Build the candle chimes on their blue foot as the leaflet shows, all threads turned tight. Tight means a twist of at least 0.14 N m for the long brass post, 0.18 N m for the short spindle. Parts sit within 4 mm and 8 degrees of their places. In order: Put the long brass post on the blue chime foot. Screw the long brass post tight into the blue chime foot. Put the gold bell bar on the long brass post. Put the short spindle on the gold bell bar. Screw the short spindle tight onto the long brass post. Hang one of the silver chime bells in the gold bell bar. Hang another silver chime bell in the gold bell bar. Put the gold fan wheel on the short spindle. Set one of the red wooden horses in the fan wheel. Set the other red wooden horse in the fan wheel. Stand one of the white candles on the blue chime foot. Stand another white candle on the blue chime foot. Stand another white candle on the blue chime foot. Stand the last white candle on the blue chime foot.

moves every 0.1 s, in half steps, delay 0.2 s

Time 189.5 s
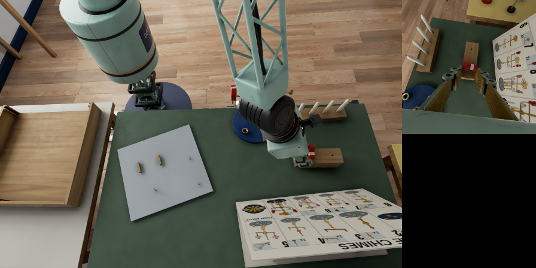C565 R563678309550587499497500400043e487498349

R499492502
R499476502
R502464501
R500462500
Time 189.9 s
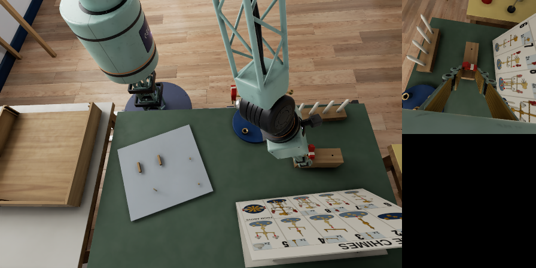C565 R563677309549587499497501400043e486497350

R500464500
R500468500
R500472500
R500484500
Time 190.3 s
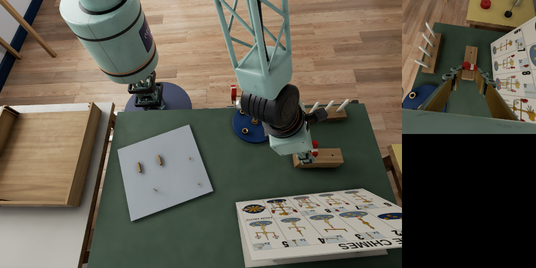C565 R563669309549587499497501400043e484491353

hold
hold
hold
R500508500
